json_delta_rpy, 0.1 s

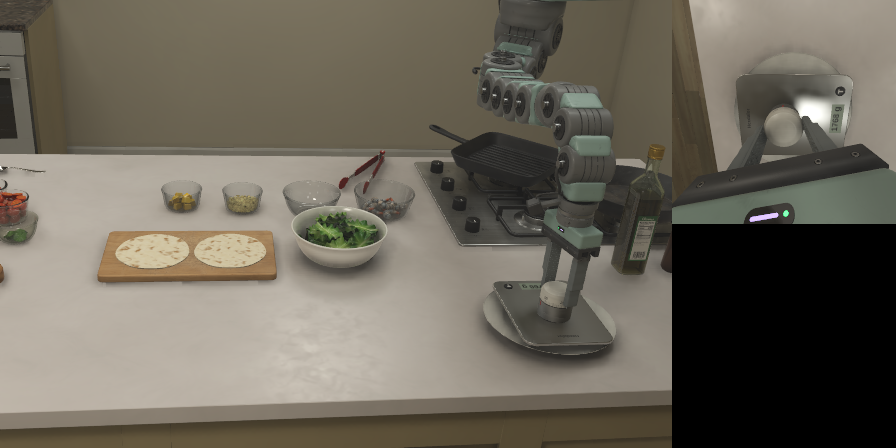R 387 612 94, 1 1 -100, -2 -100 -1, 61. Base. Camera 1275 1623 831, -35 -83 -44, -93 36 6

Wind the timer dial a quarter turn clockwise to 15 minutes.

{"arm": {"rotation": {"roll": 0.0, "pitch": 0.0, "yaw": -8.6}, "grip": 0.40}}
